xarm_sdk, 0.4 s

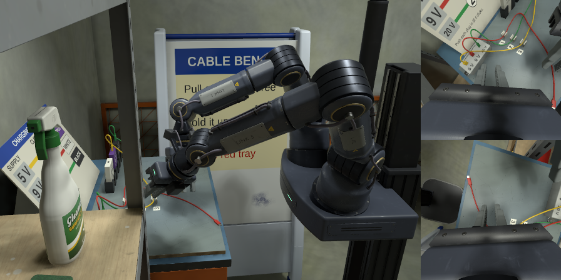R 493 112 92, -5 43 -90, 92 37 12, 17. L 587 214 139, 60 -36 -72, -75 -57 -34, 20. Base. Camera 476 1046 630, -5 -92 -38, -100 5 0
right.set_servo_cartesian([493.0, 111.7, 92.2, 172.1, -24.4, 114.9])
right.set_gripper_position(134)
left.set_servo_cartesian([586.8, 213.8, 138.5, -154.8, -37.6, -68.9])
left.set_gripper_position(154)
base.move(0.0, 0.0, 0.0)

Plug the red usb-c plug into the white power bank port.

right.set_servo_cartesian([425.7, 153.6, 73.6, 177.8, -26.5, 118.4])
left.set_servo_cartesian([545.8, 221.2, 164.3, -158.7, -25.7, -88.4])
base.move(0.2, 0.0, 0.0)
